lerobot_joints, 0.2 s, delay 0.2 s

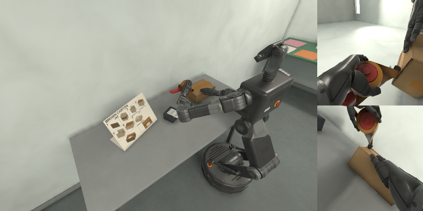R joints 13 21 -48 111 -14 -52 44, 443 -16 848, 40 16 -90, 85 29 43, 29, tips 55 104 74, 27 143 97, 4 154 101, -18 145 97, -41 125 83. L joints 58 55 -87 88 46 36 -8, 558 166 987, 79 -48 -39, 1 64 -76, 96, tips 19 -1 124, 20 -115 119, 0 -113 122, -14 -113 119, -29 -107 101. Torso joints 347. Base. Camera -394 950 1876, 67 -32 -67, -50 -86 -8
{"right_j1.pos": 13.4, "right_j2.pos": 20.8, "right_j3.pos": -48.0, "right_j4.pos": 111.0, "right_j5.pos": -13.8, "right_j6.pos": -51.6, "right_j7.pos": 44.0, "right_grip.pos": 31, "right_thumb_x.pos": 55.3, "right_thumb_y.pos": 104.1, "right_thumb_z.pos": 74.3, "right_index_x.pos": 26.7, "right_index_y.pos": 143.4, "right_index_z.pos": 96.6, "right_middle_x.pos": 4.2, "right_middle_y.pos": 153.7, "right_middle_z.pos": 101.5, "right_ring_x.pos": -17.7, "right_ring_y.pos": 145.2, "right_ring_z.pos": 97.4, "right_little_x.pos": -40.5, "right_little_y.pos": 125.1, "right_little_z.pos": 82.5, "left_j1.pos": 58.1, "left_j2.pos": 55.0, "left_j3.pos": -87.2, "left_j4.pos": 87.8, "left_j5.pos": 46.1, "left_j6.pos": 35.7, "left_j7.pos": -8.1, "left_grip.pos": 100, "left_thumb_x.pos": 18.5, "left_thumb_y.pos": -0.7, "left_thumb_z.pos": 124.2, "left_index_x.pos": 19.5, "left_index_y.pos": -114.8, "left_index_z.pos": 118.9, "left_middle_x.pos": 0.4, "left_middle_y.pos": -113.1, "left_middle_z.pos": 121.7, "left_ring_x.pos": -14.2, "left_ring_y.pos": -112.8, "left_ring_z.pos": 118.5, "left_little_x.pos": -29.1, "left_little_y.pos": -106.7, "left_little_z.pos": 100.8, "t1.pos": 347.3, "forward.pos": 0.0, "left.pos": 0.0, "turn_left.pos": 0.0}

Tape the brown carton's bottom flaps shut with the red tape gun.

{"right_j1.pos": 14.1, "right_j2.pos": 20.8, "right_j3.pos": -48.3, "right_j4.pos": 110.3, "right_j5.pos": -11.9, "right_j6.pos": -52.7, "right_j7.pos": 43.4, "right_grip.pos": 26, "right_thumb_x.pos": 55.2, "right_thumb_y.pos": 103.9, "right_thumb_z.pos": 74.3, "right_index_x.pos": 26.9, "right_index_y.pos": 141.1, "right_index_z.pos": 99.1, "right_middle_x.pos": 4.4, "right_middle_y.pos": 148.5, "right_middle_z.pos": 107.5, "right_ring_x.pos": -16.5, "right_ring_y.pos": 139.0, "right_ring_z.pos": 104.0, "right_little_x.pos": -40.6, "right_little_y.pos": 125.3, "right_little_z.pos": 82.5, "left_j1.pos": 57.1, "left_j2.pos": 54.0, "left_j3.pos": -88.2, "left_j4.pos": 85.0, "left_j5.pos": 45.1, "left_j6.pos": 36.7, "left_j7.pos": -7.5, "left_grip.pos": 86, "left_thumb_x.pos": 11.0, "left_thumb_y.pos": -33.1, "left_thumb_z.pos": 125.8, "left_index_x.pos": 20.9, "left_index_y.pos": -86.9, "left_index_z.pos": 128.0, "left_middle_x.pos": 2.4, "left_middle_y.pos": -90.8, "left_middle_z.pos": 125.8, "left_ring_x.pos": -11.4, "left_ring_y.pos": -104.9, "left_ring_z.pos": 121.0, "left_little_x.pos": -24.4, "left_little_y.pos": -101.9, "left_little_z.pos": 103.1, "t1.pos": 346.9, "forward.pos": 0.0, "left.pos": 0.0, "turn_left.pos": 0.0}
